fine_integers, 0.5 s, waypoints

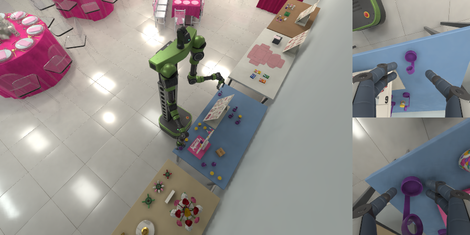R 422 -469 26, 21 -9 -97, 39 92 0, 59, tips 0 -38 145, 12 37 146, -12 37 146. L 383 520 126, 26 -9 -96, 33 95 0, 58, tips 0 38 146, 12 -37 146, -12 -37 146. Base. Camera 634 -890 1746, -26 37 -89, 80 60 2
42169,-46940,2588,5755,28626,-701,5855,0,-3841,14501,1152,3720,14623,-1151,3728,14638,38309,52036,12636,4732,28274,-708,5798,0,3809,14557,1151,-3671,14627,-1151,-3727,14648,0,0,0

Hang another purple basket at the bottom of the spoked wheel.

42310,-47014,1853,5762,28620,-704,4746,0,-3141,14501,1152,3128,14611,-1151,3128,14638,38305,52043,12629,4732,28276,-716,5860,0,3834,14560,1152,-3674,14632,-1151,-3714,14652,-6,-9,0
